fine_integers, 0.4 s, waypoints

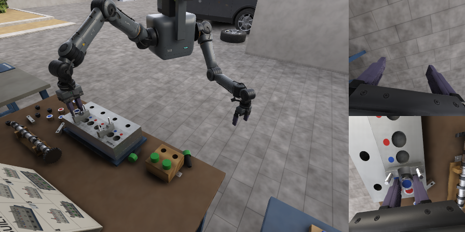R 370 -740 995, 0 0 -100, 44 -90 0, 29. L 615 183 732, 0 0 -100, 0 100 0, 94. Base. Camera 1232 -703 1526, -68 40 -61, 50 86 1
37048,-74014,99468,-30601,-7105,-5,2944,61485,18320,73212,1,31414,4,9400,0,0,0

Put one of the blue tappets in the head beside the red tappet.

37106,-73980,98731,-30604,-7113,-2,40,61477,18307,73204,1,31416,0,9400,-2,8,-1
